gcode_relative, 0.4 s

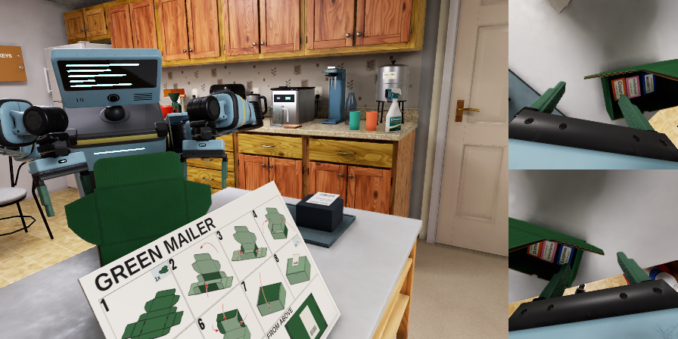R 603 -139 187, 21 12 -97, 49 -87 0, 85. L 605 192 190, 25 -13 -96, -42 -91 1, 98. Base. Camera 1512 -38 469, -89 37 -25, 39 92 -3

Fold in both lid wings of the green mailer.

T1 G91 G1 X20.8 Y11.7 Z1.7 A0.0 B0.0 C4.5 S84.6
T2 G91 G1 X22.8 Y-12.2 Z0.1 A0.7 B0.7 C-5.3 S97.7
